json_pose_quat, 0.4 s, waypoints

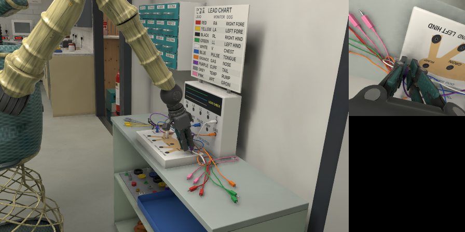R 696 -466 844, 35 -2 -94, 5 100 0, 11. Base. Camera 55 -1498 1328, 47 84 -29, 88 -48 4
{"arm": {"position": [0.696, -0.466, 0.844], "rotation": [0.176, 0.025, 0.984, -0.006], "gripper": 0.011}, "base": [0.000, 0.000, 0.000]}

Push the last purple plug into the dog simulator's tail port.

{"arm": {"position": [0.698, -0.466, 0.845], "rotation": [0.171, 0.029, 0.985, -0.008], "gripper": 0.000}}
